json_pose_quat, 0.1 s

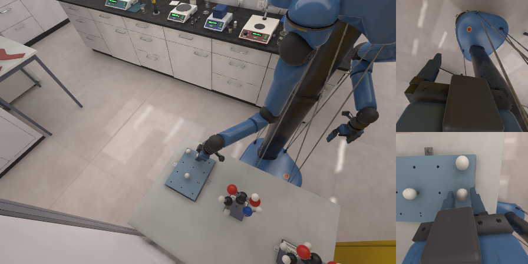R 248 -560 55, -9 -41 -91, -98 21 0, 39. L 81 215 63, 0 0 -100, 0 -100 0, 94. Base. Camera 677 -455 1002, -52 -12 -84, -12 99 -6
{"right": {"position": [0.248, -0.560, 0.055], "rotation": [0.169, 0.616, -0.758, 0.135], "gripper": 0.039}, "left": {"position": [0.081, 0.215, 0.063], "rotation": [0.000, 1.000, 0.001, 0.001], "gripper": 0.094}, "base": [0.000, 0.000, 0.000]}

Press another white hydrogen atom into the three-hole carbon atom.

{"right": {"position": [0.248, -0.564, 0.047], "rotation": [0.168, 0.615, -0.758, 0.139], "gripper": 0.000}, "left": {"position": [0.081, 0.216, 0.063]}}
